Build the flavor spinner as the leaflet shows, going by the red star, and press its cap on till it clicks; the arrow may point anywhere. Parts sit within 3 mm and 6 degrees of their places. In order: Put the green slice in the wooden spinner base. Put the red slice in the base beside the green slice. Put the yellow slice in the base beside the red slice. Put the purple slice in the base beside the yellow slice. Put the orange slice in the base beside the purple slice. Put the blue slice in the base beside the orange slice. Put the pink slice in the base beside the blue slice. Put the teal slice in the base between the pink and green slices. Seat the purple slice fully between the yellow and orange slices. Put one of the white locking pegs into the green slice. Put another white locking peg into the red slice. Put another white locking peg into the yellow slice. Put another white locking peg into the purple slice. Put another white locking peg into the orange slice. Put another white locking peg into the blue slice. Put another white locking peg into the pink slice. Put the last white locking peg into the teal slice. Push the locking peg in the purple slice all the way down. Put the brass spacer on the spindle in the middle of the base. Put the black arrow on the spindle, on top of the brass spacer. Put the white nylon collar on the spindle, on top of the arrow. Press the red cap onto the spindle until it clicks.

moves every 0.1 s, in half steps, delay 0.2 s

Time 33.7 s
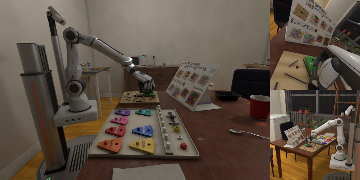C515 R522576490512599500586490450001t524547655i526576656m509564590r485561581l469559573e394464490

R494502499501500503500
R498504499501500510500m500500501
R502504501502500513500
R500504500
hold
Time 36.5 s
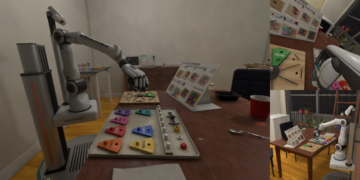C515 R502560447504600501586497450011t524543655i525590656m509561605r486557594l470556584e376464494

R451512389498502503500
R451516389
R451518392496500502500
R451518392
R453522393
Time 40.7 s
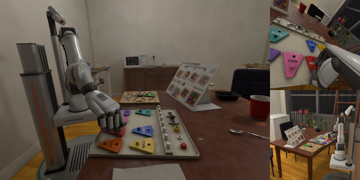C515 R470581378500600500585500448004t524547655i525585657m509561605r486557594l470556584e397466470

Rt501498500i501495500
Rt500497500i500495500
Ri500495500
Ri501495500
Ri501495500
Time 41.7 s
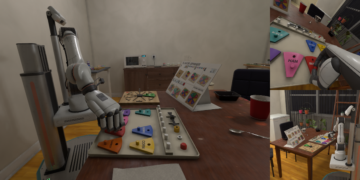C515 R470581378500600500585500448000t524548654i527577656m509561601r486557591l470556581e397466470

R500486500t501509497m500500495r500500496l501501497
R501472505m500500496r500501496l501501497
R509458521500504500500m500500496r500501496l500501497
R516450541500510500500m500500496r500501496l500501497
R525452565499514502500m500500496r500501496l500501497
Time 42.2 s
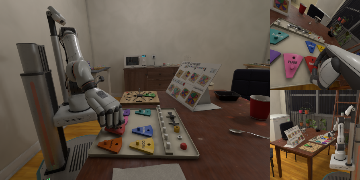C515 R472575381501600500584500446000t524549654i526577656m510562594r486558585l470558576e396465473

R534458582499518502500m500501496r500501496l500501497
R537466588499520502500
R535472584500518500500m500502498r499502498
R534476582502518501500
R535480580502520501500
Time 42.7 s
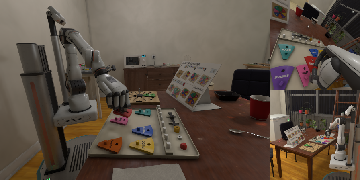C515 R481565402501600499574499433000t524549654i526577656m510563589r486560580l469559573e387463490

R535482580500520500500
R537484585502518501500
R542482593502520501500
R546486600502522501500
R548488606503524499500
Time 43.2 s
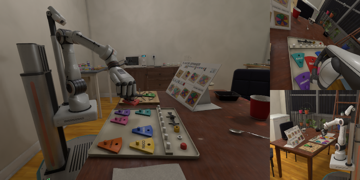C515 R492560427500600499560499420000t524549654i526577656m510564589r485560580l469559573e379464493

R551492612503526499500
R550496614502524501500
R550502614503524502500
R551510612503524502500
R549518608503522502500
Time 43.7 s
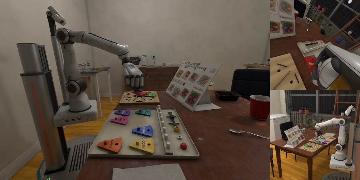C515 R505558457501600498539498408000t524549654i526577656m510564589r485560580l469559573e387463489

R543526598504520500500
R534534582504518500500
R525542558503512502500
R514544536503508502500
R505536515
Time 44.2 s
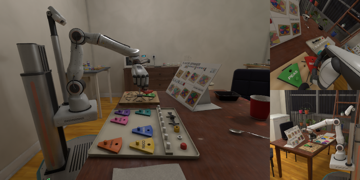C515 R515567479500600498524498403000t524549654i526577656m510564589r485560580l469559573e406465493

R501524505504500500500
hold
hold
hold
hold
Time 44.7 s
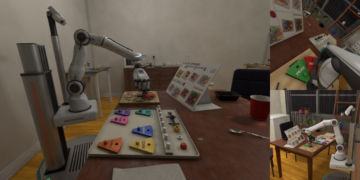C515 R516571481500600500523500403000t524549654i526577656m510564589r485560580l469559573e410466494

R499500497
R498500496
hold
hold
hold
hold
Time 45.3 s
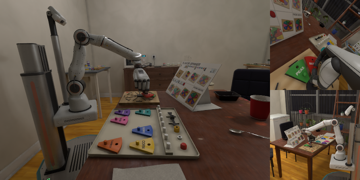C515 R515571480500600500523500403000t524549654i526577656m510564589r485560580l469559573e409466493

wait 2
R498506499496502495500
R498512499490502490500
R497516501488502489500
R497514501490502490500
R496512502493500492500
R497508501
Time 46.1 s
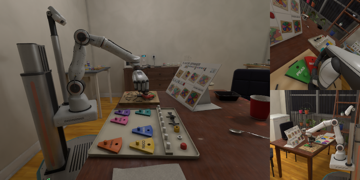C515 R516575480508599492521490403000t524549654i526577656m510564589r485560580l469559573e410466495

R497504501502500501500
R496504502504500505500
R497504501508500507500
R499504497509500508500
hold
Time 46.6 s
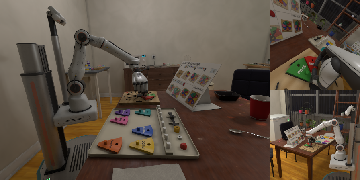C515 R515577481506600494521493403000t524549654i526577656m510564589r485560580l469559573e410467495

hold
hold
Rt502506498i501494497r500501499
R500496500t500502499i500498499
Rt500499500i500501500r500499500
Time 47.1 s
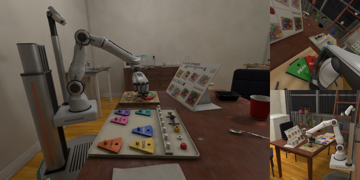C515 R515577481504600497521496402001t524549655i526577656m510564589r485560580l469559573e411467494

Rt500499500i500501500r500499500
Rt500498500i500502500
R498496499t500498500
R498488499t500494500i499507499m500499503r500500502l500499502
R498478496t500494500i498510500m500499508r500497504l501498505
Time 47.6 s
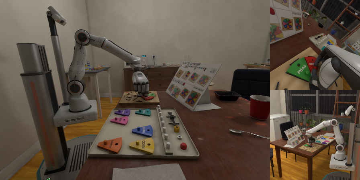C515 R515577481504600497522496402004t524546655i526580657m510564589r486560580l469559573e410467494

R495468472500496500500t501497500i499508500m499497510r500498508l500498504
R492466442500490500500t500501500m499499510r500499506l501498508
R488474412502484501500m499500508r500500504
R484482392500482500500t500502500m500500503r500500503l501499506
R484486383500480500500m500500503r500500503
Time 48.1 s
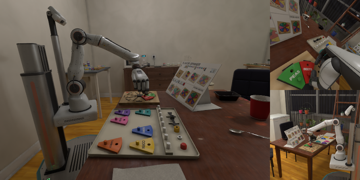C515 R513569466504600498530497405011t524543655i525590657m509561603r486557589l469556582e403465491

R482490379499480502500r500500503
R482494379499480502500m500501502r500500503
R483496377497480501500r500500503
R483498380497480501500
R483498380499480502500
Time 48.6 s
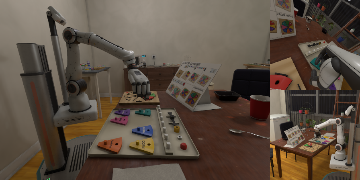C515 R509567437502600500547499412010t524544655i525590657m509562605r486557593l470555584e395464487

R483500380499480502500
R484500383498478499500
R485502385498480499500
R485502385497480501500
R485506385498480499500
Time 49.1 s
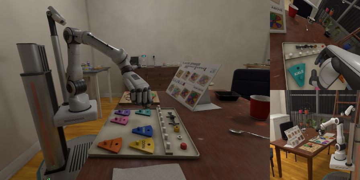C515 R505568404501600501564500423010t524544655i525590657m509562605r486557594l470555584e400465480

R485506385498480499500
R486508384498480499500
R487508386498480499500
R485510393499482497500
R487512405499484497500
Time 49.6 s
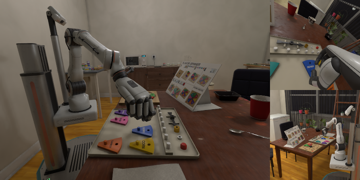C515 R501570369499600501579501439010t524544655i525590657m509562605r486557594l470555584e410470463

R490514425498486496500
R493514443497490498500
R496514463498494499500
R498514480
R498508492
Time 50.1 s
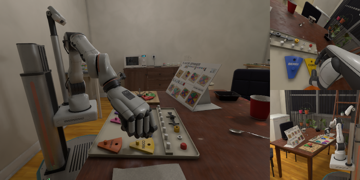C515 R499574353499600501585501447010t524544655i525590657m509562605r486557594l470555584e414478448

R500500500498500499500
hold
hold
hold
hold
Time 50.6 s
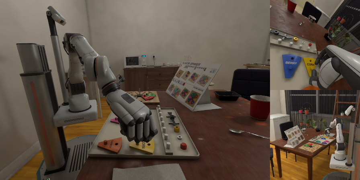C515 R499575352500600500585500447010t524544655i525590657m509562605r486557594l470555584e414478447

hold
R501498503
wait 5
R501506503
R502514504
R502522504
R501522503
R500518500
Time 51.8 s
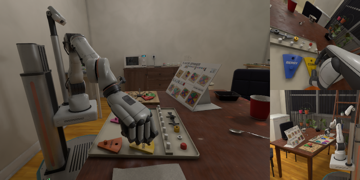C515 R499578352500600500585500447010t524544655i525590657m509562605r486557594l470555584e415479447

R500510500
R499506502
hold
hold
Rt500503500i500497500
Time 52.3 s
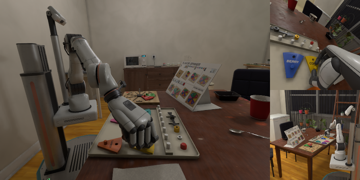C515 R499581352500600500585500447010t524544655i525590656m509562605r486557594l470555584e415480446

Rt500505500i500495500
hold
Rt500503500i500495500
Rt500498500i501495500
hold
Ri500495501
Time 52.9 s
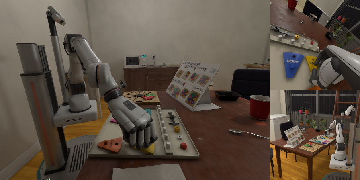C515 R499581352500600500585500447003t524547655i526582656m509562605r486557594l470555584e415480446

R499498502i500496501
Ri500495500
Ri501495500
Rt500505499i500497499r500500499
Rt501509497i501496497m500500496r500500496l501501497
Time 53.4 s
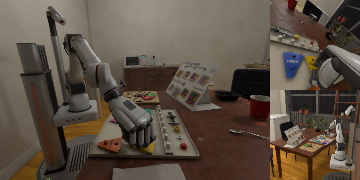C515 R499581352500600500585500447002t524545655i526577657m509562605r486557594l470555584e415480446

R499498502t501511496i501494496l501501496
R499486502m500500495r500500496
R500472504t501509497i501492496m500500495r500500496l501501496
R501456519500506500500r500500496
R501448539500514500500t501506498i501494497m500500496r500501496l500501497
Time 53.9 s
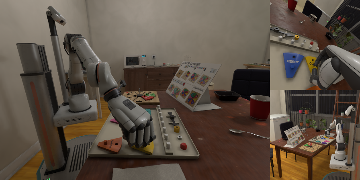C515 R499577353500600500584500446000t524549654i526577657m509562598r486557588l470557579e415479447

R501452563500524500500t501505499i501495498m500500496r500501496l500501497
R501464579499530502500t501506498i501494497m500500496r500501496l500501497
R502474586499530502500m500500496r499501496l500501497
R503480584499530502500t501508497i502492495m500501496r499501497l500501497
R502486582501530503500i502491495r499502498
